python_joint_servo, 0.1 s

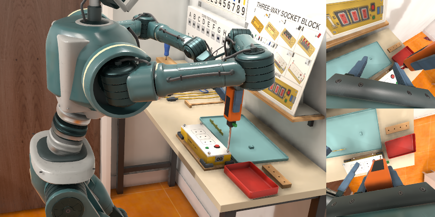R joints 103 27 -96 99 -79 88 -108, 442 -72 211, 1 0 -100, 0 -100 0, 42. L joints 86 40 -90 116 58 -52 41, 496 23 193, 51 -50 -70, -71 -71 -1, 72. Torso joints 389. Base. Camera -215 -1203 732, 33 86 -39, 94 -33 6
right.servo_j([1.789, 0.467, -1.670, 1.732, -1.386, 1.540, -1.888])
right.gripper.move(0.042)
left.servo_j([1.503, 0.697, -1.579, 2.024, 1.005, -0.901, 0.721])
left.gripper.move(0.072)
torso.move(0.389)
base.move(0.000, 0.000, 0.000)

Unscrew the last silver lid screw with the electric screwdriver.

right.servo_j([1.773, 0.469, -1.680, 1.734, -1.395, 1.525, -1.892])
right.gripper.move(0.029)
left.servo_j([1.504, 0.695, -1.579, 2.020, 1.009, -0.900, 0.718])
